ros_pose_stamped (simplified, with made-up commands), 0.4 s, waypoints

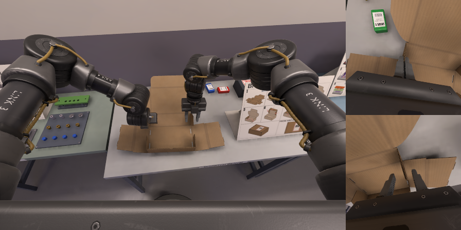R 534 -98 75, -21 -1 -98, 3 -100 0, 45. L 528 127 76, 50 1 -87, 3 -100 0, 2. Base. Head 0 54. Camera 123 0 688, 58 0 -81, 0 -100 0
right_pose: {position: {x: 0.5341, y: -0.0976, z: 0.0747}, orientation: {x: 0.994, y: 0.016, z: -0.104, w: 0.003}}
right_gripper: {position: 0.0446}
left_pose: {position: {x: 0.5280, y: 0.1267, z: 0.0756}, orientation: {x: -0.967, y: -0.015, z: -0.256, w: 0.003}}
left_gripper: {position: 0.0020}
base: {forward: 0.0000, left: 0.0000, turn_left: 0.000}
head: {pan: 0.000, tilt: 0.951}

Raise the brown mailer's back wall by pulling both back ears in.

right_pose: {position: {x: 0.5342, y: -0.0977, z: 0.0747}, orientation: {x: 0.994, y: 0.016, z: -0.104, w: 0.003}}
left_pose: {position: {x: 0.5182, y: 0.1262, z: 0.0727}, orientation: {x: -0.946, y: -0.015, z: -0.323, w: 0.006}}
left_gripper: {position: 0.0002}
